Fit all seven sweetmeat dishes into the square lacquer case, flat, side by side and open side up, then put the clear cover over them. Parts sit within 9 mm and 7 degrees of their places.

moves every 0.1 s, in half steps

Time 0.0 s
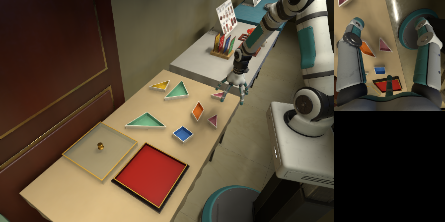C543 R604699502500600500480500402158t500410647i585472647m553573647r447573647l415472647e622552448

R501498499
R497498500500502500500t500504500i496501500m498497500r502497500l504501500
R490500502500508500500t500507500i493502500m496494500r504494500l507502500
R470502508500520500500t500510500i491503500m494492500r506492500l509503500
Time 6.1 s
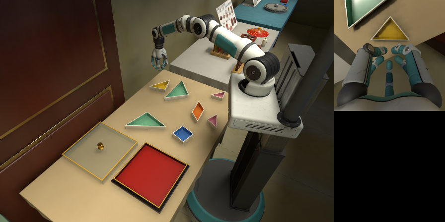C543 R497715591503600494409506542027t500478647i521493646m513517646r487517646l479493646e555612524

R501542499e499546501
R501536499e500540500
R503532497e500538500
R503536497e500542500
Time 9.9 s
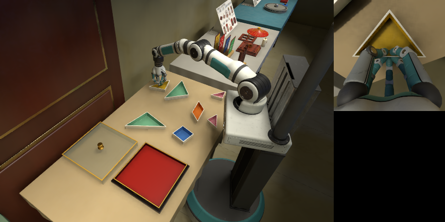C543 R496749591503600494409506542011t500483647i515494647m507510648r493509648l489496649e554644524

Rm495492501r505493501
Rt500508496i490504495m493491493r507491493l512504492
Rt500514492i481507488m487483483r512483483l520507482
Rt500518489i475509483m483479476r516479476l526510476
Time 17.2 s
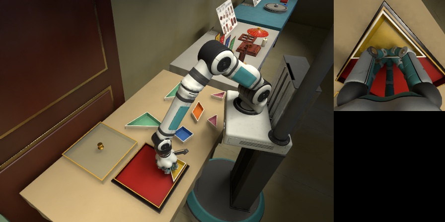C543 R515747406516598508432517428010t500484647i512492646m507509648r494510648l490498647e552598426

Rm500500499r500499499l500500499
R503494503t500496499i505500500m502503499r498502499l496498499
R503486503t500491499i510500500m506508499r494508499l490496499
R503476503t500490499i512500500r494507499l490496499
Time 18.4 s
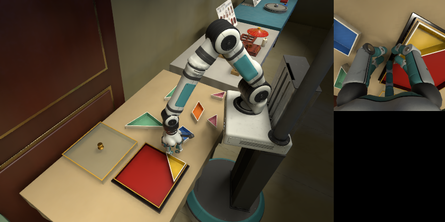C543 R521740434510599504410511457028t500478646i521493647m513518647r488518646l479493647e558586442

R531500615504542510500
R527502601504538507500
R521504584504530507500
R514504558504520504500
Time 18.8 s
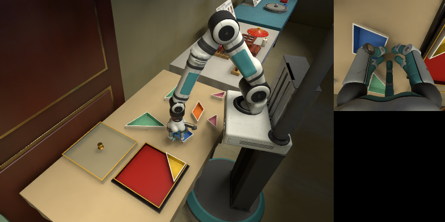C543 R526740455505600504402506482028t500478646i521493647m513518647r487518646l479493647e560583454

R509504531503512503500
R506502514
hold
hold
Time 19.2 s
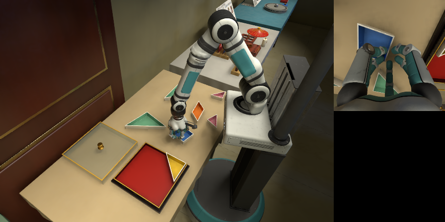C543 R527741458505600504401505486028t500478646i521493647m513518647r487518646l479493647e560583456

hold
R501508501
R501516501
R501522501503500500500
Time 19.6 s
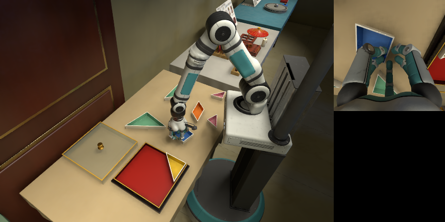C543 R527744458505600505401506486028t500478646i521493647m513518647r487518646l479493647e558585456

R501522501
R501520501
R501516501
R503512503
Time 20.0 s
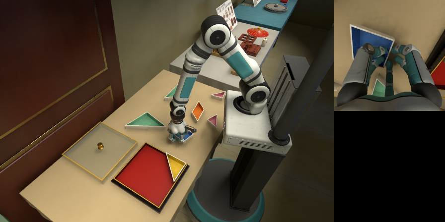C543 R527748458505600506401506486028t500478646i521493647m513518647r487518646l479493647e554588455

R501508501
hold
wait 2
Rt500503500i497501500m498497500r502497500l504502500
Rt500505500i495502500m497496500r503496500l505502500
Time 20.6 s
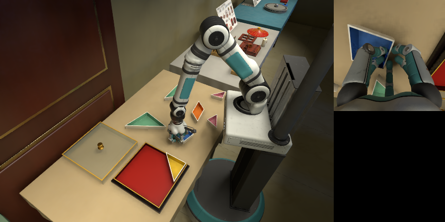C543 R527749458505600506401506486027t500479646i520493647m513517647r488517646l480493647e553589455

Ri495502500m497496500l506502500
Rt500505500i495502500m496496500r503496500l506502499
Rt500505500i495502500m496496500r503496500l506502499
Rt500505500i494502500m497495500r503496500l501501499
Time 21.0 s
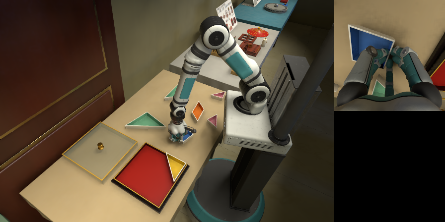C543 R527749458505600506401506486015t500484647i515496647m509513647r491513647l486495647e553589455

Rt500499500i494501500m497495500r503495500
Ri493501499m497495499r503494499
Ri492502500m496494500r503494499
Ri491502501m495493502r504493501
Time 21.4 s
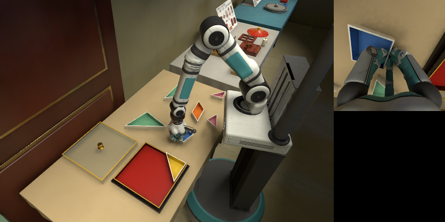C543 R527749458505600506401506486011t500483647i511496649m506509648r493510648l485495647e553589455

Rt500501500r505493501l501501500
Rt500505498i489504493m494492494r506492495l506503497
Rt500512494i480507484m489485485r511485485l515506491
Rt500517490i473510477m484478478r516479478l522509485
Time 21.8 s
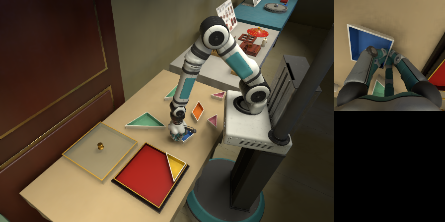C543 R527749458505600506401506486007t500484647i508496650m505507649r494507649l486494646e553589455

R501492501t500517490i473510477m484478479r516479479l522509485
R501482501t500516490i472510480
R501468499l520510486
R496452493499502501500l519511486
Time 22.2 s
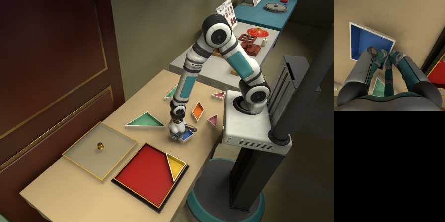C543 R527746458505600506401506486004t500486646i508497649m504506647r494507647l488494645e556586455

R483446478500508500500
R465448458499514499500
R446458437499520499500
R435474421500526500500
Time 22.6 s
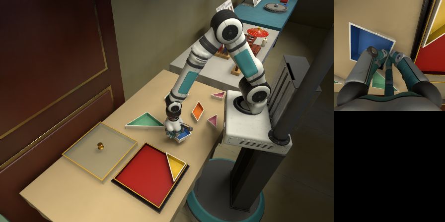C543 R519735448505600505400505496004t500486645i507497649m504506647r493507648l488494645e562582452

R429488412500528500500
R426494409499528501500
R428498411497530500500
R429500412497528500500l519512486
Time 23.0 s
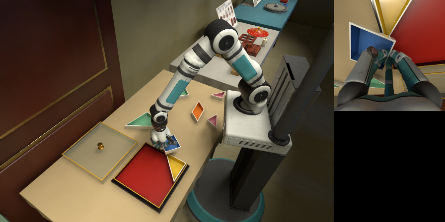C543 R503734428506600503402506519004t500486645i507497649m504506647r493507647l488494645e556588442

R436502422499524501500
R449502437499520501500
R467502460499514501500
R481502479499508501500
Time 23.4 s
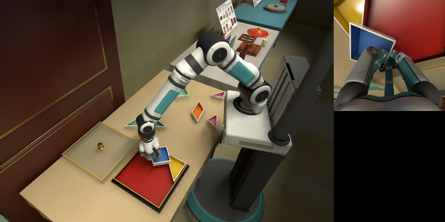C543 R491735413506600502406505533004t500486645i507498649m503506647r493507648l488494645e550595435

R493500493
hold
hold
Rl519513486
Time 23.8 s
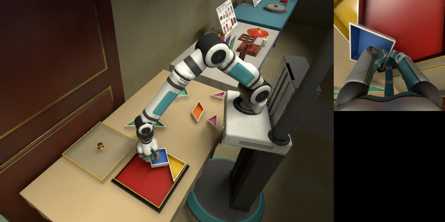C543 R489735412506600502406505535004t500486645i507498649m503507647r493507648l488494645e550596435

hold
R503502503499500496500
R503510503497498492500
R501518504496498493500
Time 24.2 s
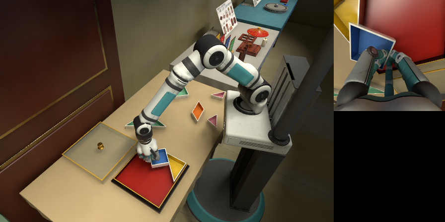C543 R490737412510600500406509534004t500487645i507498649m503507647r493507648l488494645e548598435

R501522504
R503524503
R503524500
R503522500
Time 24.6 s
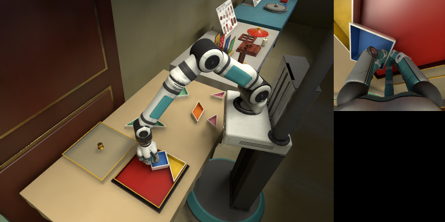C543 R490743413510599499406510534005t500487645i507498649m503507647r493507648l488494645e545601435

R506520503l518514486
R506514503
R503510503
R503504503
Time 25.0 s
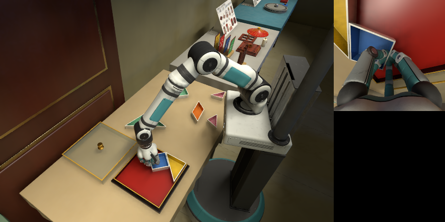C543 R490747413510599499406510534005t500487645i507498649m503507647r493507648l488495645e544604434

R503498503501500499500
hold
hold
R501500501t500511494i478507486m489483487r513484487l515509490
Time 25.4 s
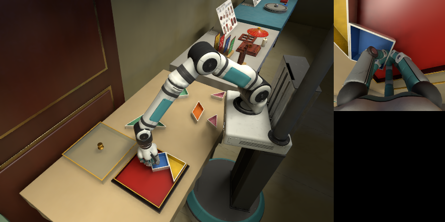C543 R490747413511599500406510534005t500487645i507498649m503507647r493507648l488495645e543604434

Rt500504498i492502496m496494496r505494496l505504497
Rt500499500i501500499m500500499r500501500l499500500
Rm500500499
Rt500500499i501499498r499500499
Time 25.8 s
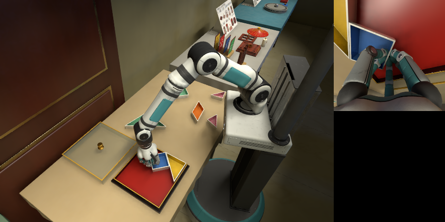C543 R490747413511599500406510534010t500484646i510497649m505509648r492510648l487493646e543604434

R503498500t500500499m499499499r500500499l499501499
R503490500t500498499i502499499m501501499r499501499l497500499
R501480501t500493500i506498499m504505499r496505499l492499500
R503472503t500489501i511496498m507508499r495508499l489499501
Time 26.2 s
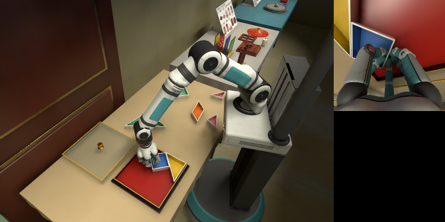C543 R490744413511599500406510534017t500480645i514496647m507512647r490512647l482493645e544603434

R506470506i513495498
R515472520499504501500t500497501i507497500l497500501
R525478541499508501500t500502500i502499501r499502500l501500501
R541488567500512500500t500504500l503501501
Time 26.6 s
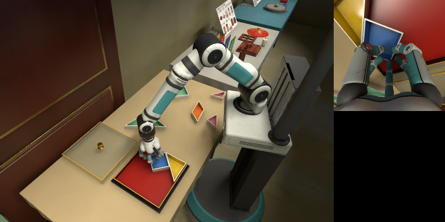C543 R494739419510600499408510537030t500475646i522493647m512517647r487518647l477492647e548597438

R554496588501518501500t500504500l503501500
R563498602501520501500
R567498609501520501500t500501500
R569498610501522501500
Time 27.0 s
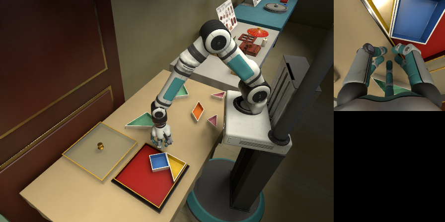C543 R508739442508600498415508551028t500478646i522493647m513518647r487518647l479493647e553590449

R569498610501522501500
R567498609501520501500
R567498609501520501500
R567498609501522501500
